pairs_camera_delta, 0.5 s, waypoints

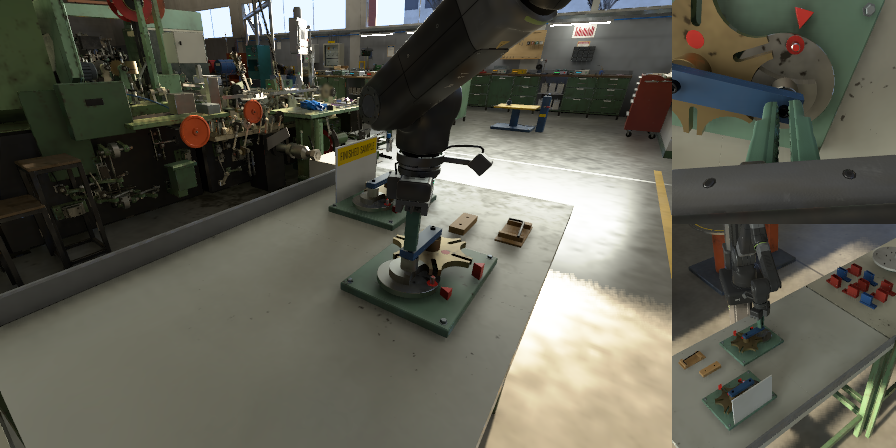R 127 29 577, 0 90 44, -32 42 -85, 8. Base. Camera 376, -1 -90 -43

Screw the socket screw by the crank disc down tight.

position x=+1 y=+0 z=+0 rotation rx=+0.1 ry=+57.9 rz=+27.8 grip=-8 | base forward=+0 left=+0 turn_left=+0.0
